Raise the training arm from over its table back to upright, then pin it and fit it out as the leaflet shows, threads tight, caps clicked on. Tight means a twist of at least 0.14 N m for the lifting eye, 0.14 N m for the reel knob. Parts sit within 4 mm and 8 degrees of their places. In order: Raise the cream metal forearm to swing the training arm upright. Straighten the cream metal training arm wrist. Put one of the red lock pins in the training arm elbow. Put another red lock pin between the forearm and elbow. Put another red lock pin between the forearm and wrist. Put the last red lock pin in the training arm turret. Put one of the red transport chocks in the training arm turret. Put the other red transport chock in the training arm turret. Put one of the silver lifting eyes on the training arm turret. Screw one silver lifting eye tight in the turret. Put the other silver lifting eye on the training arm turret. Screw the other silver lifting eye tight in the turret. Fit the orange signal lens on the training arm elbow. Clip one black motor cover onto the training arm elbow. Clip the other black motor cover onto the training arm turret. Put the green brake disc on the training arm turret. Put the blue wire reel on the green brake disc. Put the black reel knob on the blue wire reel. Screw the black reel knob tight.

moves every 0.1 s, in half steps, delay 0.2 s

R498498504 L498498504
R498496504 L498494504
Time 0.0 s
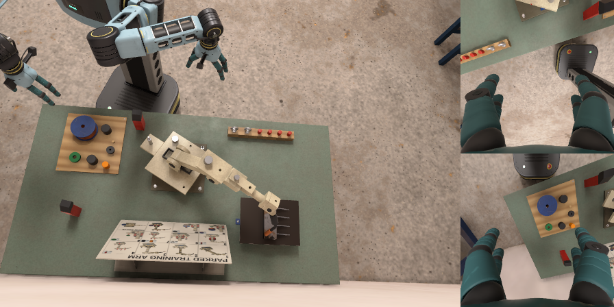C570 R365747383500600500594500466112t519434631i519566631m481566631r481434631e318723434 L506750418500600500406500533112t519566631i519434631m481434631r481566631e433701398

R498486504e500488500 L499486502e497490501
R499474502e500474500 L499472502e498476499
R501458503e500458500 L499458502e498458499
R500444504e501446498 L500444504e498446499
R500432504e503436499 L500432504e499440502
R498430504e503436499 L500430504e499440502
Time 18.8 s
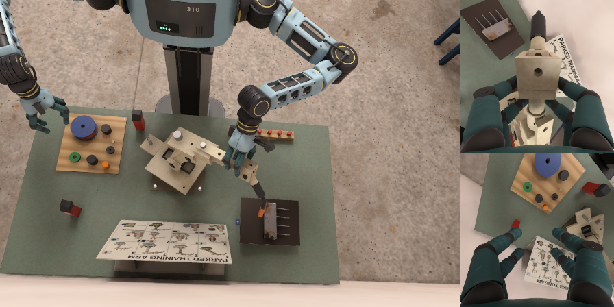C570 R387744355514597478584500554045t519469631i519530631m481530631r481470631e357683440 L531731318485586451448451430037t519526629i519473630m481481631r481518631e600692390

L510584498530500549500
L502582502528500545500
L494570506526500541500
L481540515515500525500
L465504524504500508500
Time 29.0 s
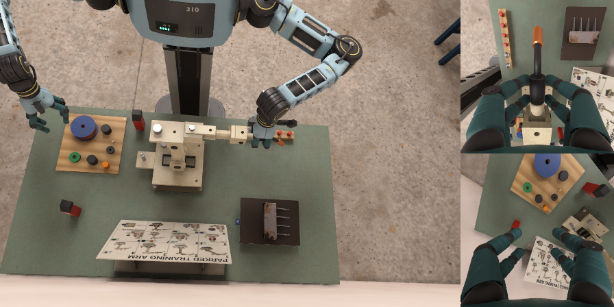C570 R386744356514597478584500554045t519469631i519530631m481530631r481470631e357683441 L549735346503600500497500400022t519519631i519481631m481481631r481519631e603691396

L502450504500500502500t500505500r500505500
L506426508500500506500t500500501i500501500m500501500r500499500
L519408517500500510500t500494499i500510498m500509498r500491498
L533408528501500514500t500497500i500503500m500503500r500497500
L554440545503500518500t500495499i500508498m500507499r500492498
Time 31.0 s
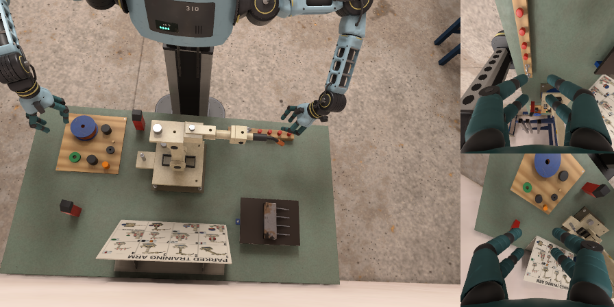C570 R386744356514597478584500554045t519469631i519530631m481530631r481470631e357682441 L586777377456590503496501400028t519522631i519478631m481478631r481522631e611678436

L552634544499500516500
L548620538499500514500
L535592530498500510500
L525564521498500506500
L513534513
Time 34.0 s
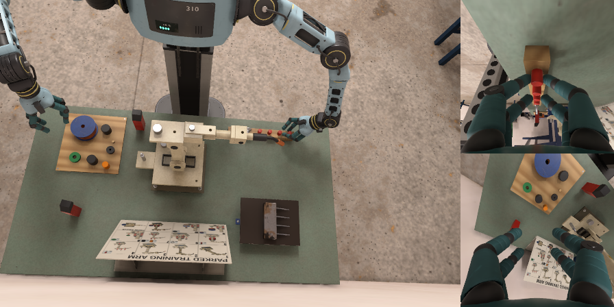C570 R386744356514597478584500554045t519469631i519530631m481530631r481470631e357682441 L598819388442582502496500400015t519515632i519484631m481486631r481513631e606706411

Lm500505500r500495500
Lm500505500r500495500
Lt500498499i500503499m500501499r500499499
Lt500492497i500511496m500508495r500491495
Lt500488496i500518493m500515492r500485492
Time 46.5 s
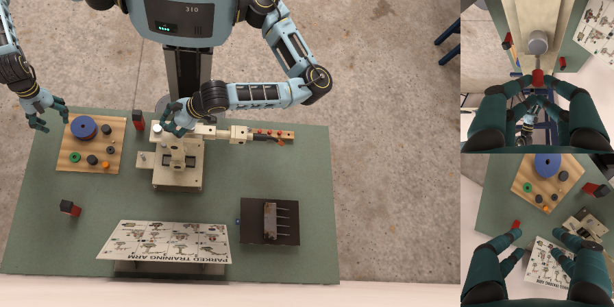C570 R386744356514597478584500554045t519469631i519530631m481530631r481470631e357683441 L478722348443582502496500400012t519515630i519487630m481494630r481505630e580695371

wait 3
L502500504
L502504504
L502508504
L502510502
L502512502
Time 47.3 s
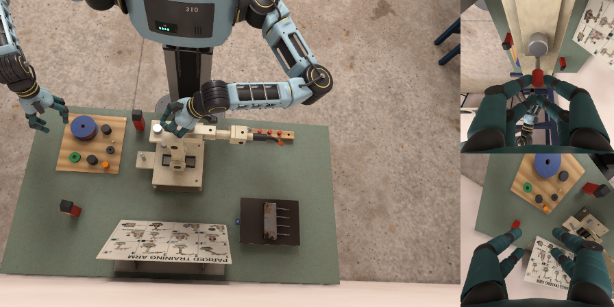C570 R386744356514597478584500554045t519469631i519530631m481530631r481470631e357683441 L478722348443582502496500400012t519515630i519487630m481494630r481505630e580695372

L502510502
hold
L504504504
hold
hold
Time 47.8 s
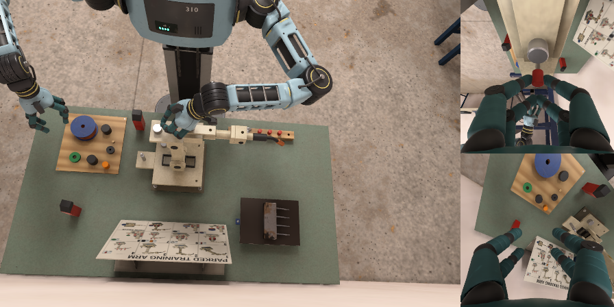C570 R386744356514597478584500554045t519469631i519530631m481530631r481470631e357683441 L478725348443582502496500400012t519515630i519487630m481494630r481505630e580696372

hold
L502502502
L502506502
L502512502
L502518502
L502524502
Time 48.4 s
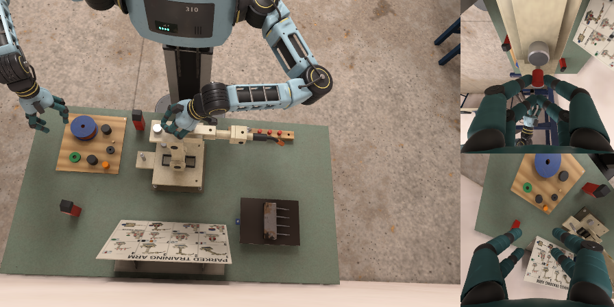C570 R386744356514597478584500554045t519469631i519530631m481530631r481470631e357683441 L478725348443582502496500400012t519515630i519487630m481494630r481505630e580696372

L502526502
L502522502
L502516504t500491496i500515493m500516491r500483491
Lt500497499i500505498m500506498r500494498
L502502502t500501500i500499500m500499500r500501500
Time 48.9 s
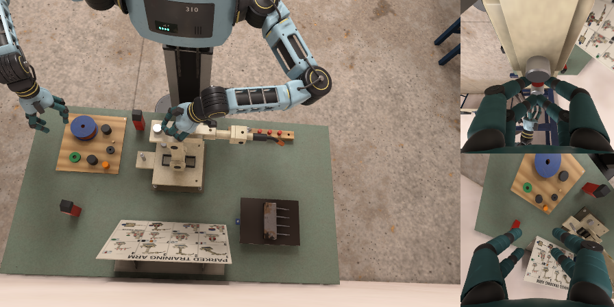C570 R386744356514597478584500554045t519469631i519530631m481530631r481470631e357683441 L478730348443582502496500400012t519515630i519487630m481494630r481505630e581698373

Lt500503500i500497500m500497500r500503500
L502498502t500501500i500499500m500500499r500500499
L502490502t500502500i500498500m500498500r500502500
L504476504t500506500i500494500m500488500r500512500
L506448504i500493500m500487500r500514500
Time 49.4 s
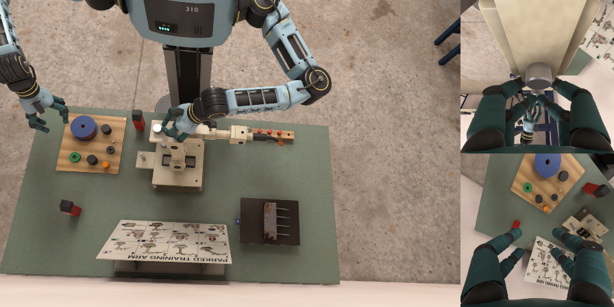C570 R386744356514597478584500554045t519469631i519530631m481530631r481470631e357683441 L478731348443582502496500400017t518517630i519484630m481492631r481507631e581698373

L512424507t500502501i500496500m500489500r500512500
L529402513t500500501
L547392520e529450513
L575404528
L600430537
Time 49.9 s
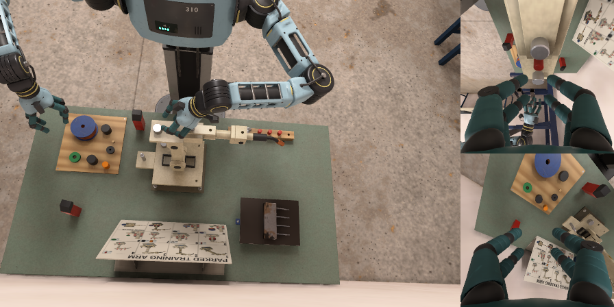C570 R386744356514597478584500554045t519469631i519530631m481530631r481470631e357683441 L480720349443582502496500400028t518522631i519478631m481479631r481521631e581694372

L622470544
L636506550
L643540553
L643562553
L639580554
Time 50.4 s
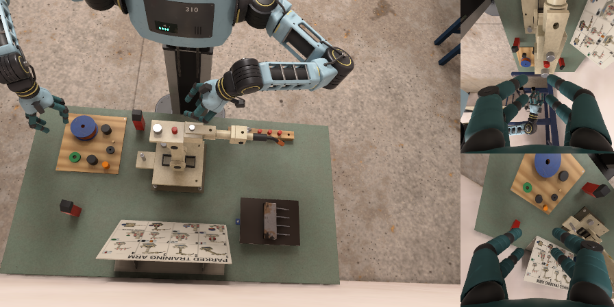C570 R386744356514597478584500554045t519469631i519530631m481530631r481470631e357683441 L499708355442582501497499400027t518522631i519478631m481478631r481522631e596689385

L635590552
L631598550
L628602548
L624608548e500450622
L622612546
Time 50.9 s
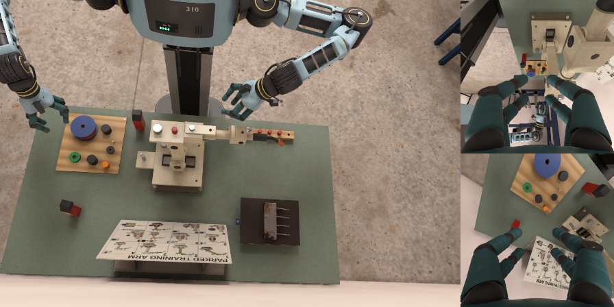C570 R386744356514597478584500554045t519469631i519530631m481530631r481470631e357683441 L526723365442581502496499400027t518522631i519478631m481478631r481522631e611684419

L618618546500500496500
L616620545
L614624545
L610626543
L606630541
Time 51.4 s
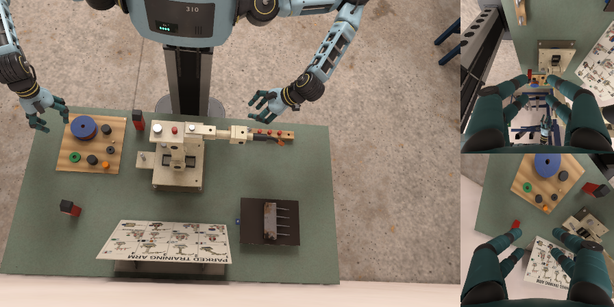C570 R386744356514597478584500554045t519469631i519530631m481530631r481470631e357683441 L550746374442581502496500400027t518522631i519478631m481478631r481522631e611675439

L602634539
L596638538
L590640536
L582644534
L571644529
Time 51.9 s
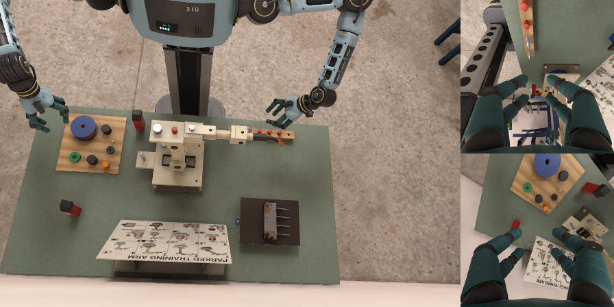C570 R386744356514597478584500554045t519469631i519530631m481530631r481470631e357683441 L571773382442581502496500400027t518522631i519478631m481478631r481522631e611677437

L559638523
L545626518
L531598513500500496500
L518570509
L510540506
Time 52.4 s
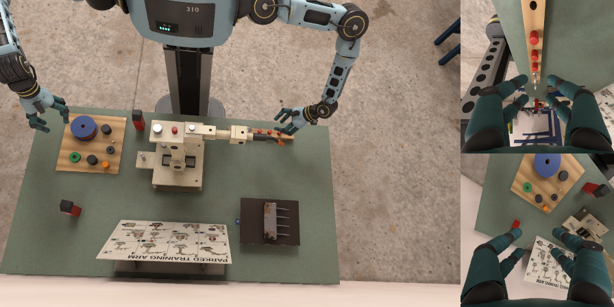C570 R386744356514597478584500554045t519469631i519530631m481530631r481470631e357683441 L585801387442581502496500400027t518522631i519478631m481478631r481522631e612690423

hold
hold
hold
L498500500
hold
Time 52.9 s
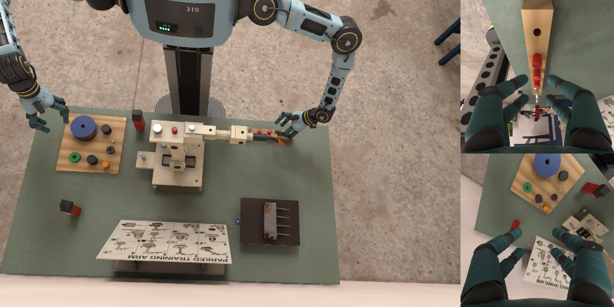C570 R386744356514597478584500554045t519469631i519530631m481530631r481470631e357683441 L588810388443582502496500400027t518522631i519478631m481478631r481522631e610696418

hold
hold
L496500502
hold
hold
hold
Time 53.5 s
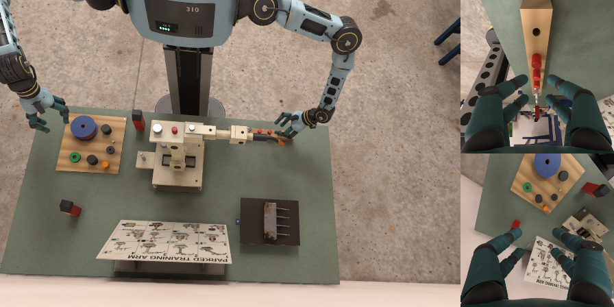C570 R386744356514597478584500554045t519469631i519530631m481530631r481470631e357683441 L587810388443582502496500400027t518522631i519478631m481478631r481522631e610696418

hold
L498504502
L498510502
L498522502
L500530502
L500536502e489526475
L498536502t500497500i500503501m500503500r500497500
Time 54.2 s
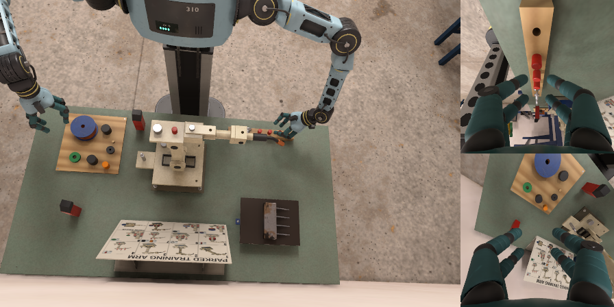C570 R386744356514597478584500554045t519469631i519530631m481530631r481470631e357683441 L587812388443582502496500400027t518522631i519478631m481478631r481522631e610697417

L498530502t500496499i500505499m500506498r500494498
L500522502t500496500i500503500m500504500r500495500
Lt500496500i500504500m500504500r500496500
L500506502t500496501i500503501m500503501r500497501
Lt500496500i500504500m500504500r500496500
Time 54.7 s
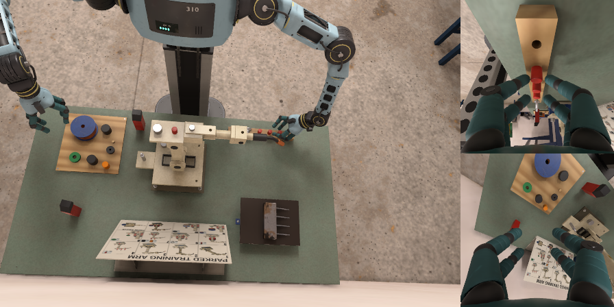C570 R386744356514597478584500554045t519469631i519530631m481530631r481470631e357683441 L587818388443582502496500400021t518518631i519482630m481482630r481518630e608702413

Lt500495500i500504500m500504500r500496500
Lt500500499i500501500m500504500r500495500
Li500500499m500504501
Li500500499m500504500r500496500
Lm500505500r500495500
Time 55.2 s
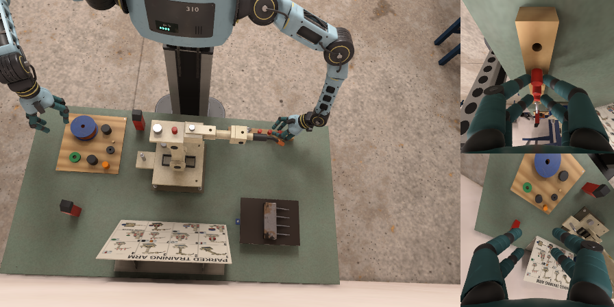C570 R386744356514597478584500554045t519469631i519530631m481530631r481470631e357683441 L587819388443582502496500400015t518515631i519484631m481488631r481512631e608703413

Lt500501500m500505500r500495500
Li500499500m500505500r500495500
Lt500498499i500504499m500504498r500496498
Lt500491498i500513496m500512494r500488494
Lt500486495i500521492m500519489r500481489
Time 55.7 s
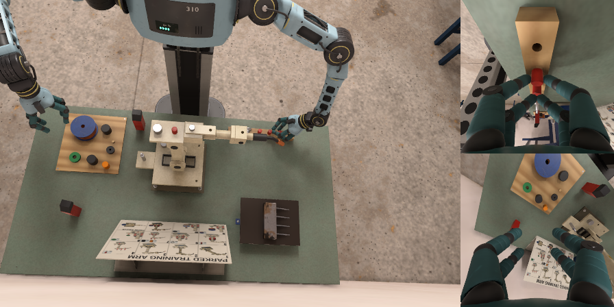C570 R386744356514597478584500554045t519469631i519530631m481530631r481470631e357683441 L587819388443582502496500400017t518516631i519483631m481493631r481507631e608703413

L500498502t500486494i500521490m500520488r500480488
L500492502i500521490m500521488r500480488
L500482502
L500466502t500487495
L500450502
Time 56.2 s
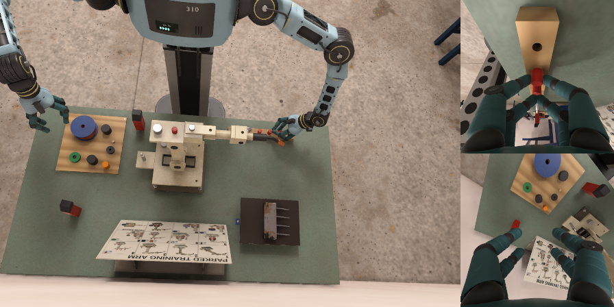C570 R386744356514597478584500554045t519469631i519530631m481530631r481470631e357683441 L587819388443582502496500400011t518513630i519486630m481494630r481505630e608703413

L498426500
L496404498
L490380496
L484364495
L476356491
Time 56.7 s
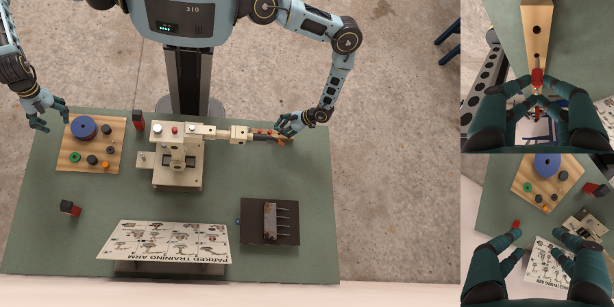C570 R386744356514597478584500554045t519469631i519530631m481530631r481470631e357683441 L587808388443582502496500400011t518513630i519486630m481494630r481505630e611694420

L469352487
L459350482e490442577
L451348476
L441346473
L432348469
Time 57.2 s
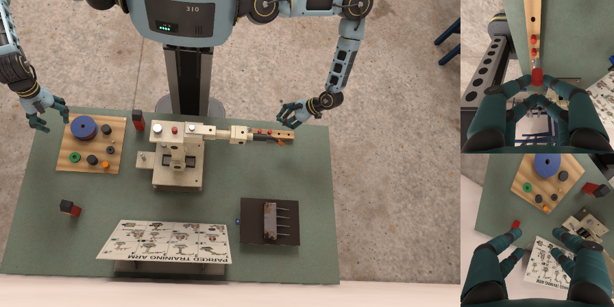C570 R386744356514597478584500554045t519469631i519530631m481530631r481470631e357683441 L582780385444583502497500400011t518513630i519486630m481494630r481505630e611678436

L428354467
L424362466
L418366462e498500502
L412368460e506514490
L406372458
